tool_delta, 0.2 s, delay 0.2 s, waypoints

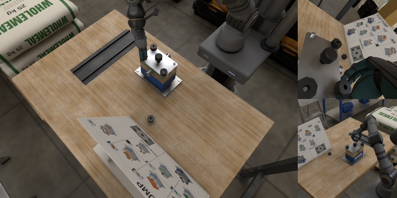R -39 615 504, -1 100 -2, 10 -2 -99, 22, tips 10 21 104, 20 55 105, 5 55 105. Base. Camera 1603, -2 90 44, 100 2 0

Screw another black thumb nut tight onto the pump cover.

R500500501500500500486t505514497i499494499m500493498
